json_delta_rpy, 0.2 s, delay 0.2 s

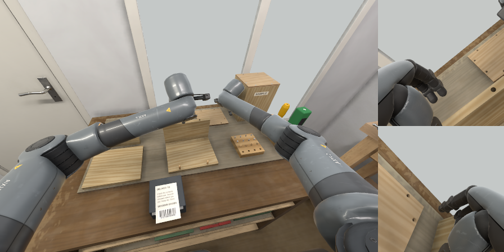R 794 -341 81, 4 -29 -96, 100 -5 5, 69, tips 16 -13 122, 29 102 125, 6 44 75, -13 40 66. L 617 -50 188, 3 -1 -100, -100 -1 -3, 50, tips 16 -14 124, 27 -80 125, 6 -80 125, -16 -80 121. Base. Head -8 43. Camera 132 -12 574, 73 -10 -68, -14 -99 0

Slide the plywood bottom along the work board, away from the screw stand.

{"right": {"position": {"x": 0.0, "y": -0.4, "z": -3.0}}, "left": {"position": {"x": 2.9, "y": 43.6, "z": -2.6}, "rotation": {"roll": 0.0, "pitch": 0.2, "yaw": 0.0}, "grip": 0.51}}
